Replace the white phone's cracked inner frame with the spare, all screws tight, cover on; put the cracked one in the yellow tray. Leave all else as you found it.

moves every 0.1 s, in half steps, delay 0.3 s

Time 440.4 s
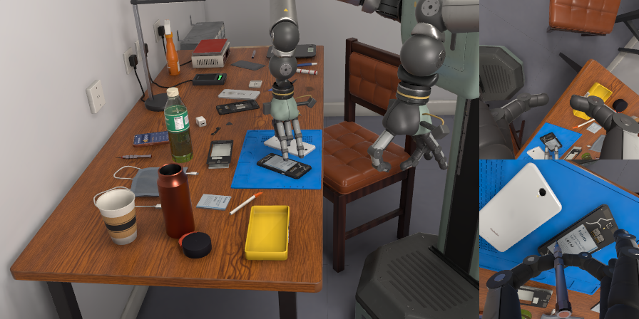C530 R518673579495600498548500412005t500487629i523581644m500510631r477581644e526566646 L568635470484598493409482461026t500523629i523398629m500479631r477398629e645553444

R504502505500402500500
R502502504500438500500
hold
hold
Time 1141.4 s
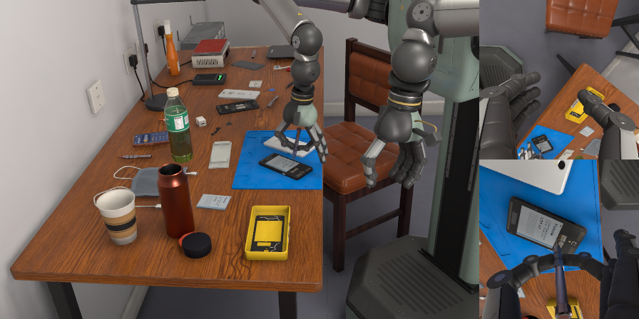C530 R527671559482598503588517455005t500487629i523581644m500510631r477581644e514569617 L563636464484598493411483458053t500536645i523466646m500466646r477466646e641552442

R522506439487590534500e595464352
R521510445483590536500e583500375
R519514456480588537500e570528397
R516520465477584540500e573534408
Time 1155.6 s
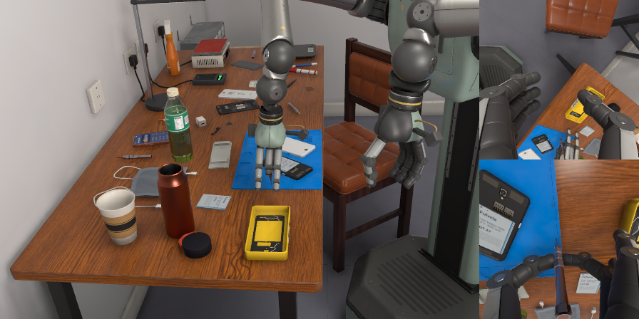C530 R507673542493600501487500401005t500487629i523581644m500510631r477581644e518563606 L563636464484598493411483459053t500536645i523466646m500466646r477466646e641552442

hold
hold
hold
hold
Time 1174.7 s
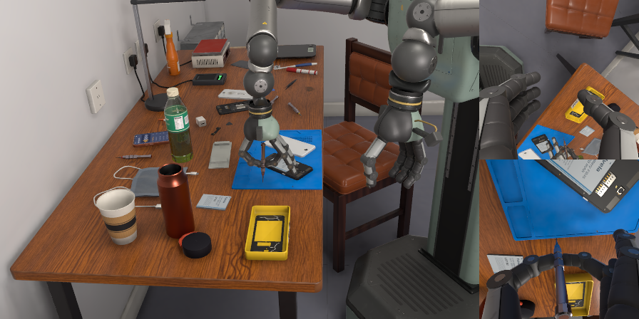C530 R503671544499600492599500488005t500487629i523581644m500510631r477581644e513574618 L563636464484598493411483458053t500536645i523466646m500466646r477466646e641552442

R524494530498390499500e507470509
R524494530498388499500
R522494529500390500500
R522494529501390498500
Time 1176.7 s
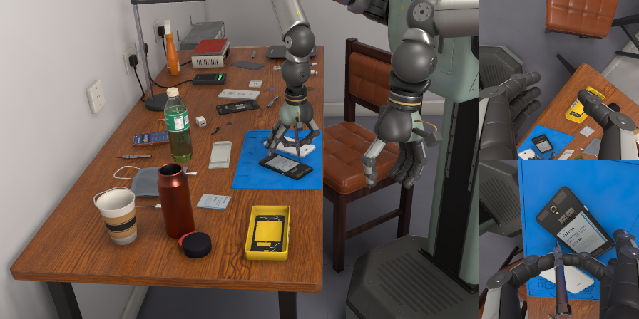C530 R527672571499600509400500492005t500487629i523581644m500510631r477581644e518556624 L563636465484598493411483459053t500536645i523466646m500466646r477466646e641552442

hold
hold
hold
hold
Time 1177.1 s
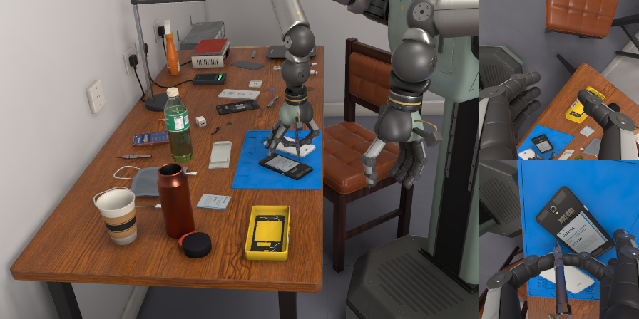C530 R527672571500600509400500492005t500487629i523581644m500510631r477581644e518556624 L563636464484598493411483459053t500536645i523466646m500466646r477466646e641552442

hold
hold
R501498503499498502500
hold
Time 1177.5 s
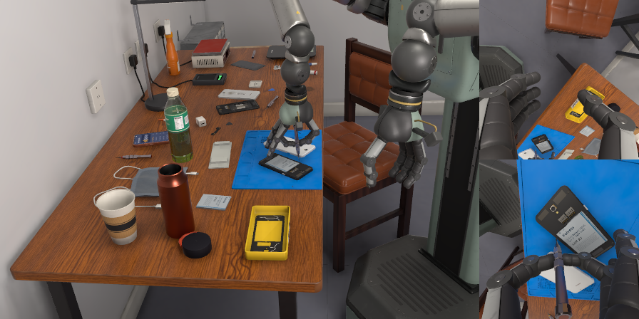C530 R527672571500600509400500492005t500487629i523581644m500510631r477581644e518556624 L563636465484598493411483459053t500536645i523466646m500466646r477466646e641552442

hold
hold
hold
hold
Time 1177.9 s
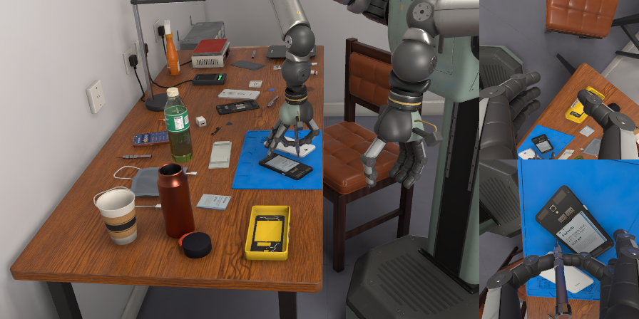C530 R527672571499600509400500491005t500487629i523581644m500510631r477581644e518556624 L563636465484598493411483459053t500536645i523466646m500466646r477466646e641552442

hold
hold
hold
hold
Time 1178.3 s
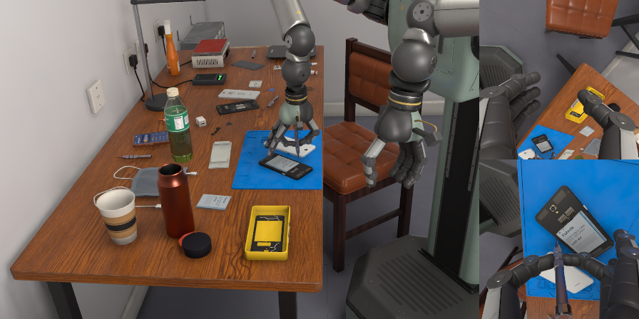C530 R527672571499600509400500491005t500487629i523581644m500510631r477581644e518556624 L563636464484598493411483458053t500536645i523466646m500466646r477466646e641552442

hold
hold
hold
hold
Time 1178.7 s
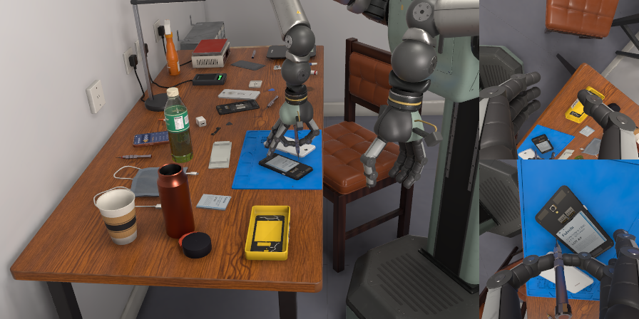C530 R527672571499600509400500491005t500487629i523581644m500510631r477581644e518556624 L563636465484598493411483459053t500536645i523466646m500466646r477466646e641552442

hold
hold
hold
hold
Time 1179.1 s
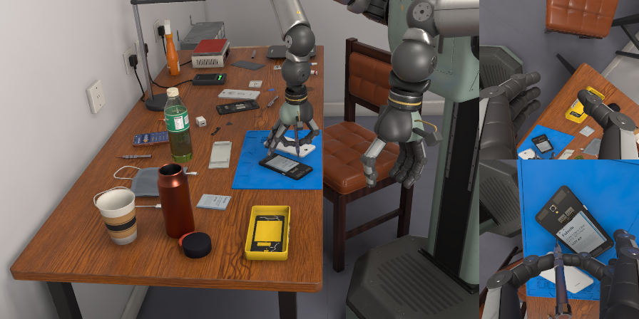C530 R527672571499600509400500491005t500487629i523581644m500510631r477581644e518556624 L563636465484598493411483459053t500536645i523466646m500466646r477466646e641552442

hold
hold
hold
hold
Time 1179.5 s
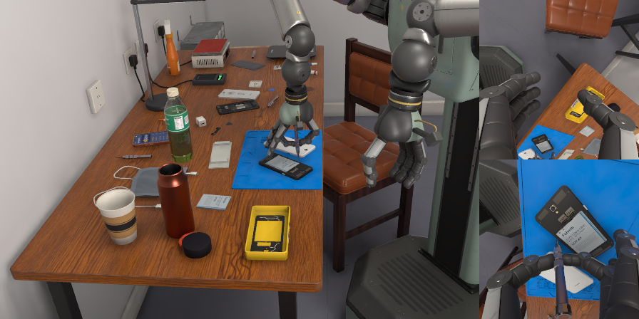C530 R527672571499600509400500491005t500487629i523581644m500510631r477581644e518556624 L563636465484598493411483459053t500536645i523466646m500466646r477466646e641552442

hold
hold
R502502501498500499500
R500504500
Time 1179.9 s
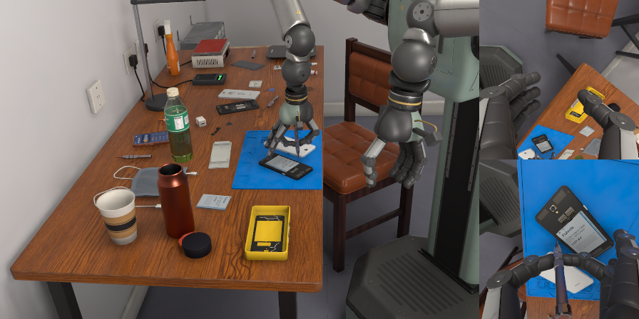C530 R527672571499600509400500491005t500487629i523581644m500510631r477581644e518556624 L563636465484598493411483459053t500536645i523466646m500466646r477466646e641552442

R499504502
R498502503499500502500
hold
R500500504
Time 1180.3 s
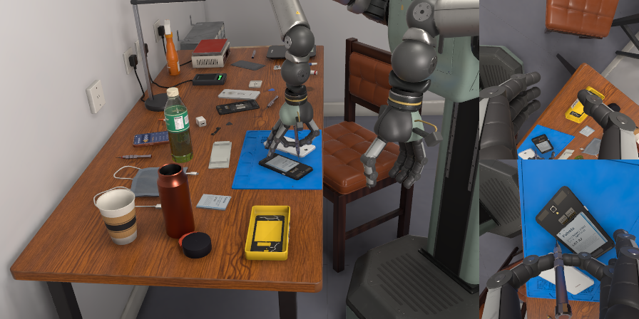C530 R527673571499600508400500491005t500487629i523581644m500510631r477581644e517557624 L563636465484598493411483459053t500536645i523466646m500466646r477466646e641552442

R497500505
R496500507
R496500507
hold
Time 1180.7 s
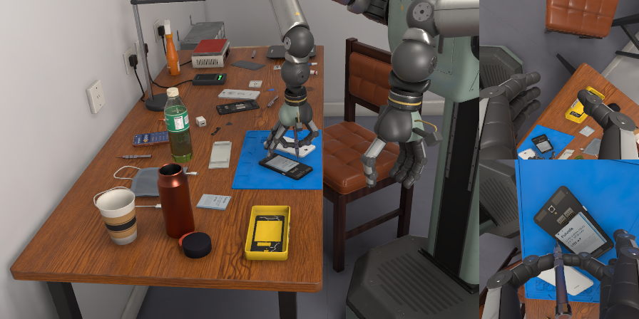C530 R526673572499600508400499491005t500487629i523581644m500510631r477581644e517557625 L563636465484598493411483459053t500536645i523466646m500466646r477466646e641552442

R501498503
R501498503
hold
hold
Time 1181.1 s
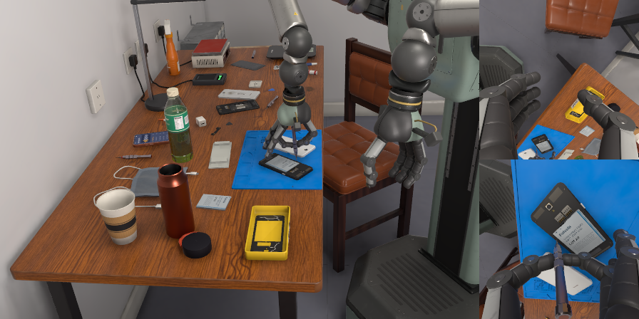C530 R526674572499600508400499491005t500487629i523581644m500510631r477581644e517557626 L563636465484598493411483459053t500536645i523466646m500466646r477466646e641552442

hold
hold
hold
hold
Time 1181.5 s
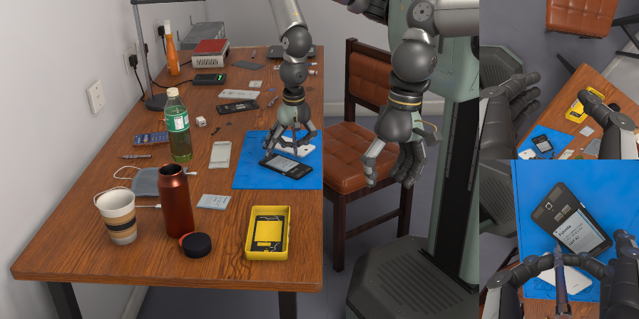C530 R525674573499600508400499491005t500487629i523581644m500510631r477581644e517557626 L563636465484598493411483459053t500536645i523466646m500466646r477466646e641552442

hold
hold
hold
hold
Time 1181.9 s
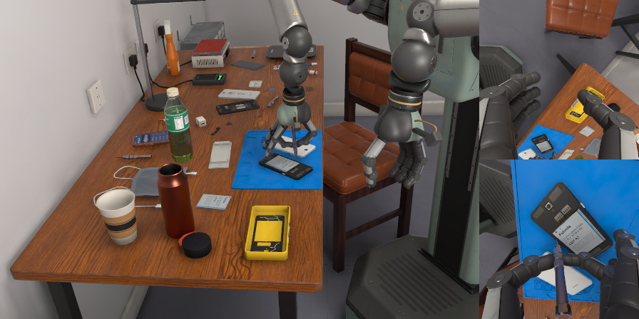C530 R526674573499600508400499491005t500487629i523581644m500510631r477581644e517557626 L563636465484598493411483459053t500536645i523466646m500466646r477466646e641552442

hold
hold
hold
hold
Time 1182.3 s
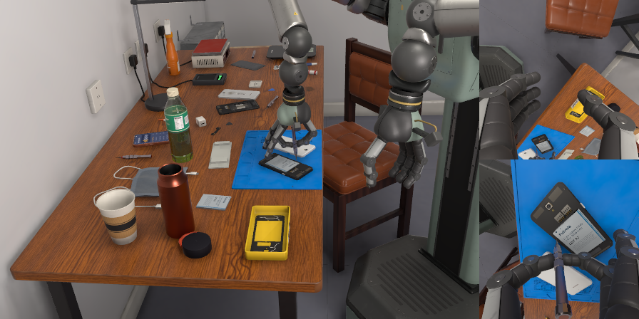C530 R526674573499600508400499491005t500487629i523581644m500510631r477581644e517557626 L563636465484598493411483459053t500536645i523466646m500466646r477466646e641552442

hold
hold
hold
hold
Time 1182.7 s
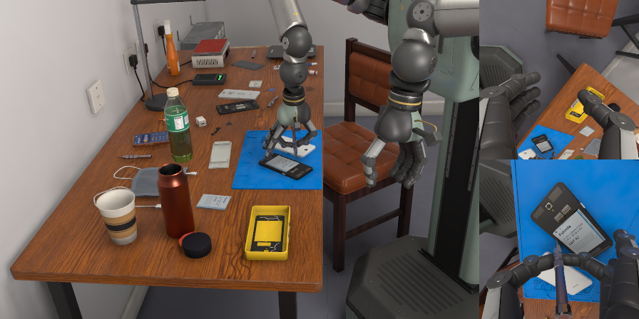C530 R526674573499600508400499491005t500487629i523581644m500510631r477581644e517557626 L563636465484598493411483459053t500536645i523466646m500466646r477466646e641552442

hold
hold
hold
hold
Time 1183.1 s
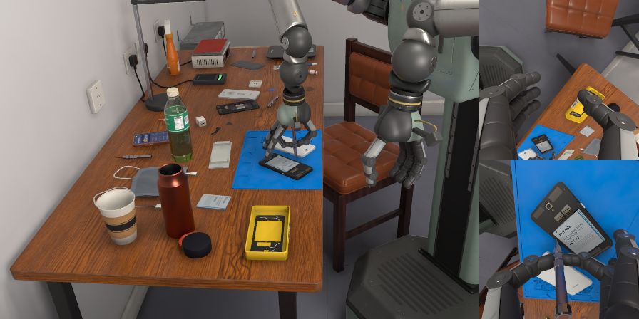C530 R526674573499600508400499491005t500487629i523581644m500510631r477581644e517557626 L563636465484598493411483459053t500536645i523466646m500466646r477466646e641552442

hold
hold
hold
hold
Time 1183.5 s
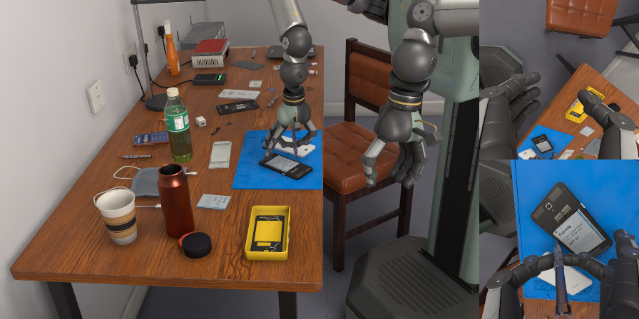C530 R526674573499600508400499491005t500487629i523581644m500510631r477581644e517557626 L563636465484598493411483459053t500536645i523466646m500466646r477466646e641552442

hold
hold
R502498501
hold
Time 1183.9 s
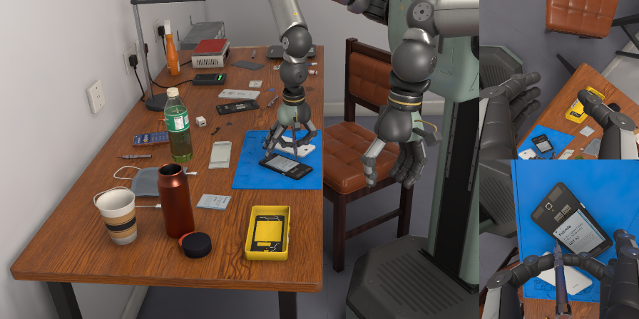C530 R526674573499600508400499491005t500487629i523581644m500510631r477581644e517557626 L563636465484598493411483459053t500536645i523466646m500466646r477466646e641552442

R503498499
hold
R504500500
hold
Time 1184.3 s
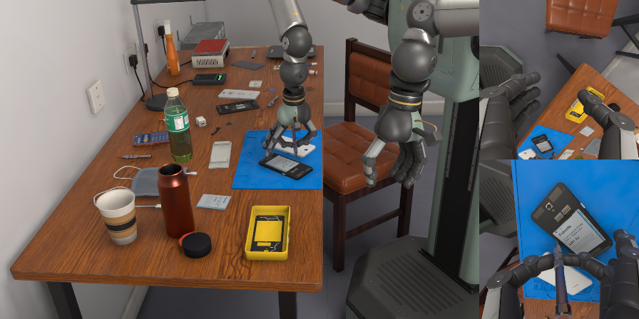C530 R526673572499600508400499491005t500487629i523581644m500510631r477581644e517557625 L563636465484598493411483459053t500536645i523466646m500466646r477466646e641552442

hold
hold
hold
hold
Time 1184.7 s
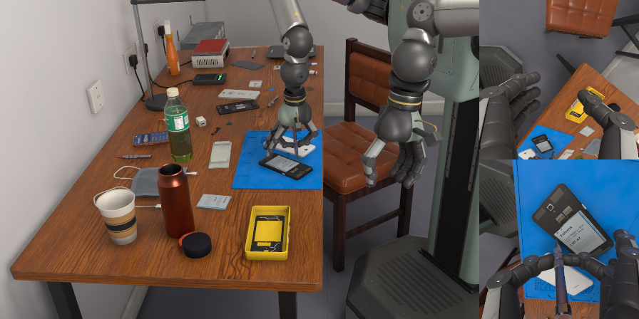C530 R526674572499600508400499491005t500487629i523581644m500510631r477581644e517557625 L563636464484598493411483459053t500536645i523466646m500466646r477466646e641552442

hold
hold
R499500502500502500500
hold
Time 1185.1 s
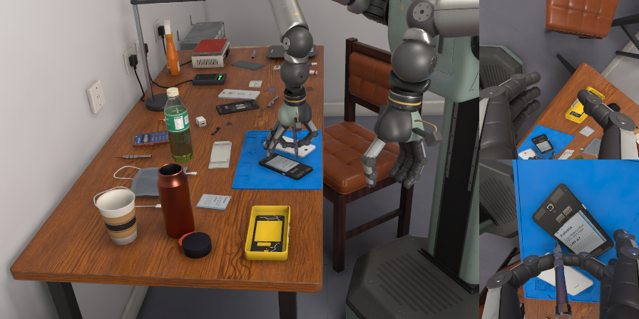C530 R526674572499600508400499491005t500487629i523581644m500510631r477581644e517557625 L563636465484598493411483459053t500536645i523466646m500466646r477466646e641552442

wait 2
R503498502
R503496502
R502500501498500499500
R502504501
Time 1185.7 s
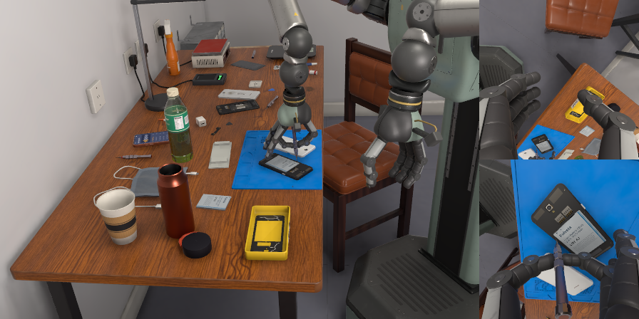C530 R526674572499600508400499492005t500487629i523581644m500510631r477581644e517557625 L563636465484598493411483459053t500536645i523466646m500466646r477466646e641552442

R501504503
R501502503500508500500
R501502505500548500500
R501502505500594500500
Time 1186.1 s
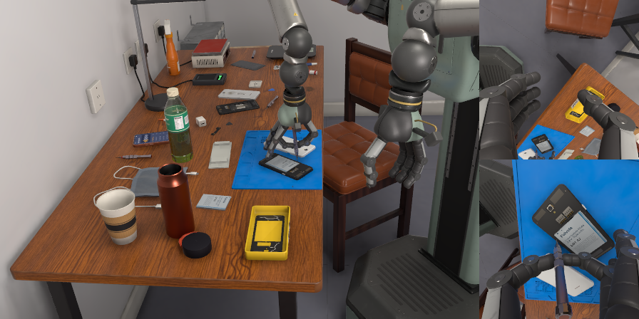C530 R526674572499600507400500492005t500487629i523581644m500510631r477581644e517557626 L563635465484598493411483459053t500536645i523466646m500466646r477466646e641552442

R501502505501616498500e492522521
R502502508501620498500
R505502508502620501500
R506502506502622501500
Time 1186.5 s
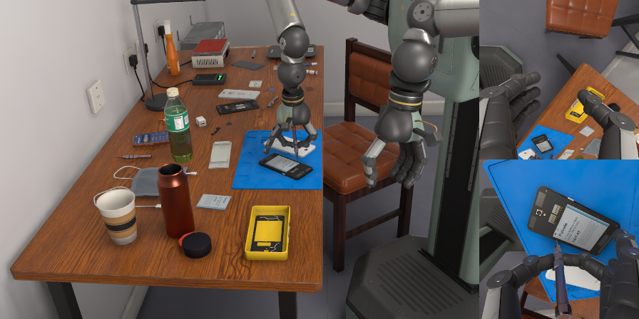C530 R526674573504600506412501548005t500487629i523581644m500510631r477581644e516561629 L563636465484598493411483459053t500536645i523466646m500466646r477466646e641552442

R506502506500620500500e497522533
R506502506500618500500
R507502504500620500500
R508502502501620498500
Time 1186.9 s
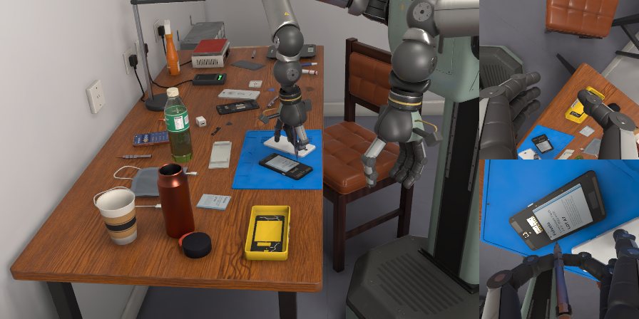C530 R527674573508600501482501598005t500487629i523581644m500510631r477581644e515566637 L563636465484598493411483459053t500536645i523466646m500466646r477466646e641552442

R506502501501620498500e499518518
R505502499503620499500
R505502499503620499500
R505502499500620500500e498514503
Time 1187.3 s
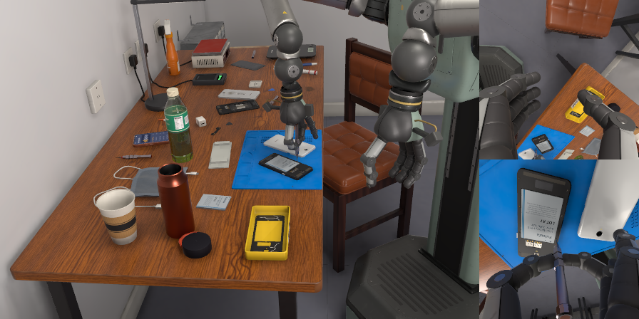C530 R528674573506600494565501576005t500487629i523581644m500510631r477581644e515570643 L563635465484598493411483459053t500536645i523466646m500466646r477466646e641552442

R505502499500620500500
R504502498500620500500
R502502497500620500500e495508476
R501502498501620498500
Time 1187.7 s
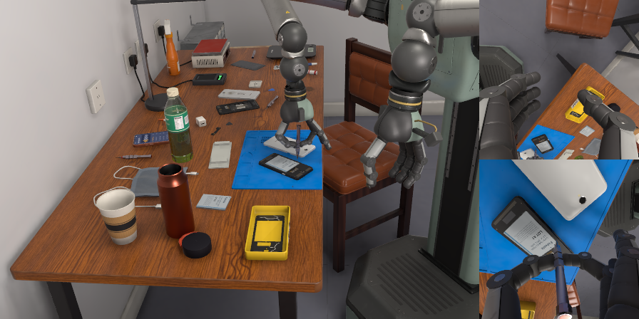C530 R528674572500600491600500497005t500487629i523581644m500510631r477581644e514573644 L563636465484598493411483459053t500536645i523466646m500466646r477466646e641552442

R500502500501620498500e496504472
R499502497500620500500
R498502499502620501500e496494463
R497502501501620498500e501482463
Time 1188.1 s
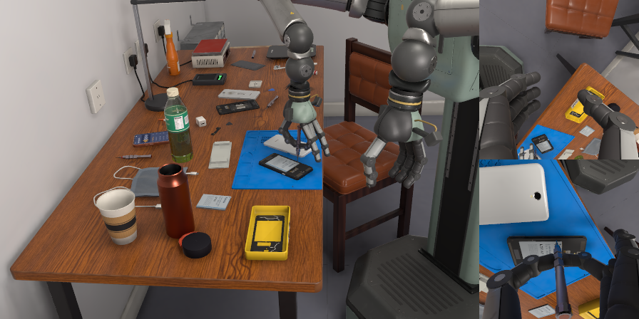C530 R528674571494600495560499420005t500487629i523581644m500510631r477581644e513574640 L563636465484598493411483459053t500536645i523466646m500466646r477466646e641552442

R497502501500618500500
R498502503500618500500e500498477
R497502505500620500500e503488476
R497502505500612500500
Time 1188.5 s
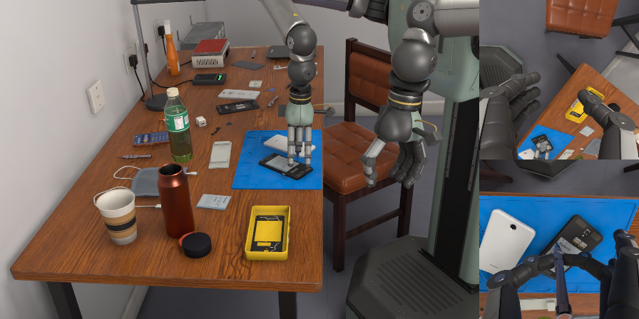C530 R527674571492600502466499406005t500487629i523581644m500510631r477581644e513572633 L563636464484598493411483459053t500536645i523466646m500466646r477466646e641552442

R498502503500570500500e500502493
hold
R502502501500504500500
hold
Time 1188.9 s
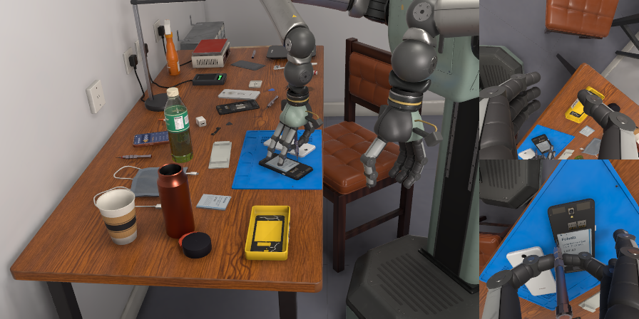C530 R526674572495600506416499446005t500487629i523581644m500510631r477581644e513570631 L563636464484598493411483459053t500536645i523466646m500466646r477466646e641552442

R501500503
R501494503
R501486503500492500500
R502486501500454500500
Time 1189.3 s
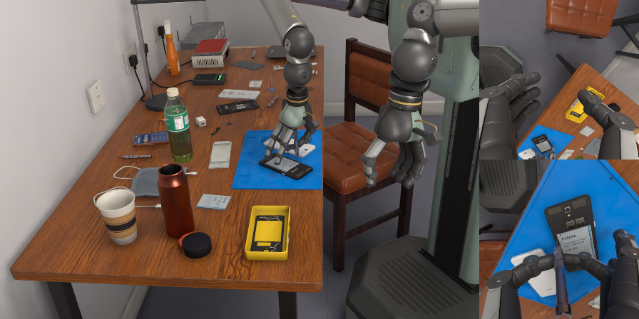C530 R526674572496600506416500446005t500487629i523581644m500510631r477581644e513570631 L563636464484598493411483459053t500536645i523466646m500466646r477466646e641552442

R504494498500412500500
R505498499500392500500e503488502
R504498500500390500500
R504500500500390500500e502488515
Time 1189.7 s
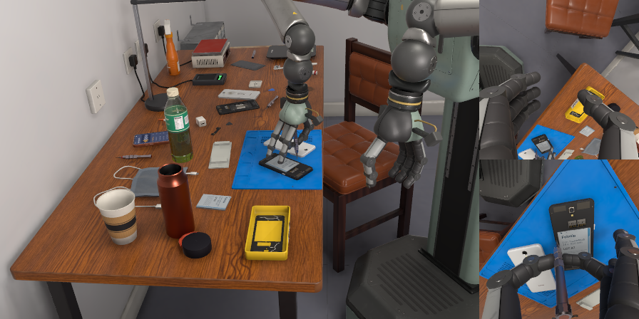C530 R526672571494600505439500421005t500487629i523581644m500510631r477581644e514568631 L563636465484598493411483459053t500536645i523466646m500466646r477466646e641552442

R504500500498390499500
R505498503498388499500
R505498503498388499500e505494524
R504498505499390502500
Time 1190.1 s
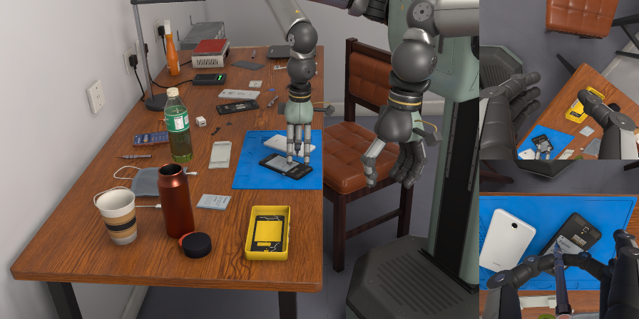C530 R527672571493600498527500404005t500487629i523581644m500510631r477581644e514566634 L563636464484598493411483459053t500536645i523466646m500466646r477466646e641552442

R504498505499388502500
R504500505500390500500e503494514
R501500505500390500500
R501498505500388500500
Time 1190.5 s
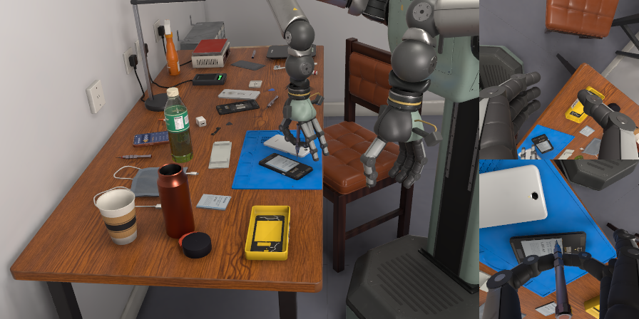C530 R528672571495600493584500446005t500487629i523581644m500510631r477581644e515565639 L563636465484598493411483459053t500536645i523466646m500466646r477466646e641552442

R501498505498388499500e505488503
R500498504498390499500
R500498504499388502500e499502495
R500498504499388502500e495514492
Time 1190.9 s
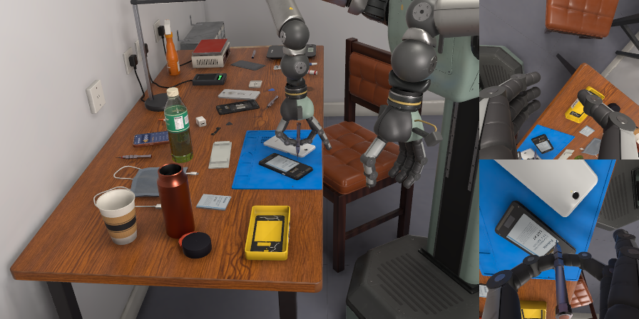C530 R528672572502600492596500526005t500487629i523581644m500510631r477581644e516563641 L563636465484598493411483459053t500536645i523466646m500466646r477466646e641552442

R498500503500388500500
R498500503500388500500
R496498502498388499500
R497498501498390499500e498498476
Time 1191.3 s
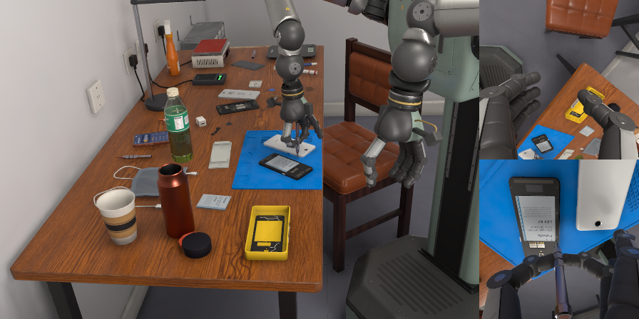C530 R528672573507600496546500589005t500487629i523581644m500510631r477581644e516563640 L563636465484598493411483459053t500536645i523466646m500466646r477466646e641552442

R497498501499390502500
R497500501499390502500
R497498501500390500500
R498498499500388500500e498500480
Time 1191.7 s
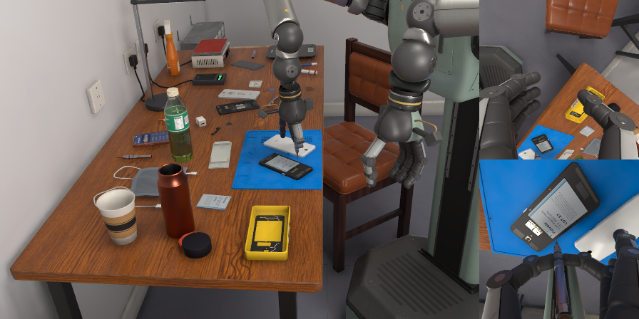C530 R527672573507600503464500593005t500487629i523581644m500510631r477581644e516562634 L563635465484598493411483459053t500536645i523466646m500466646r477466646e641552442

R499498497499388502500
R501500498498388499500
R501498498500396500500
R501498498500436500500
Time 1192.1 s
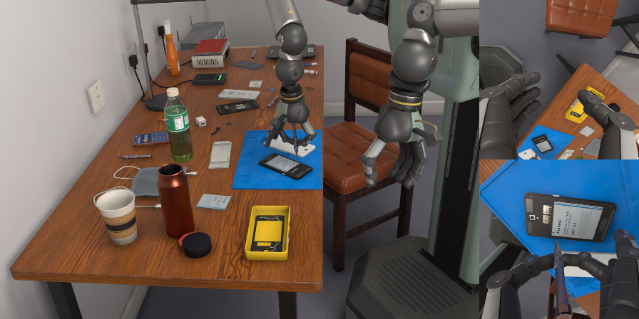C530 R526672572502600507407500536005t500487629i523581644m500510631r477581644e516560629 L563636465484598493411483459053t500536645i523466646m500466646r477466646e641552442

hold
hold
hold
R501508503
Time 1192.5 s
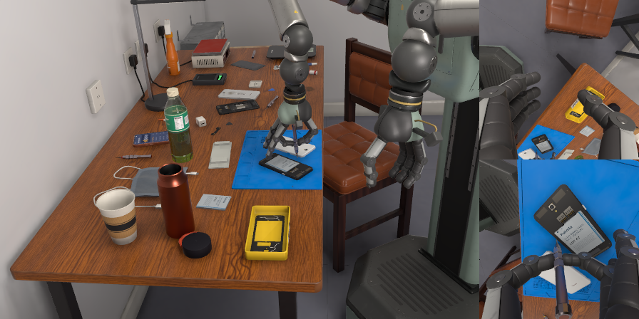C530 R526672572499600508401500487005t500487629i523581644m500510631r477581644e517558627 L563636464484598493411483459053t500536645i523466646m500466646r477466646e641552442

R502516504
R502512504
R501502503499506502500
R501502503499548502500
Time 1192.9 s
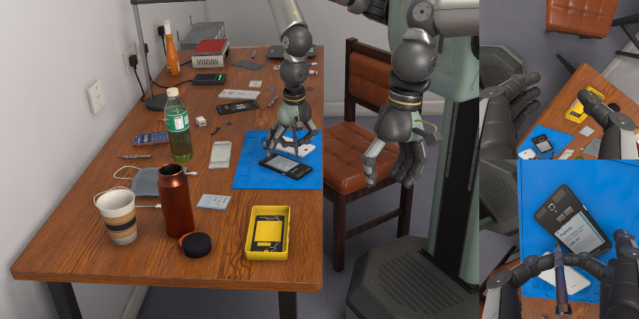C530 R526674572499600508401500487005t500487629i523581644m500510631r477581644e516559626 L563636465484598493411483459053t500536645i523466646m500466646r477466646e641552442

R501502505500594500500e493518517
R500502507500616500500
R502502508500618500500
R503502507500620500500e494524534
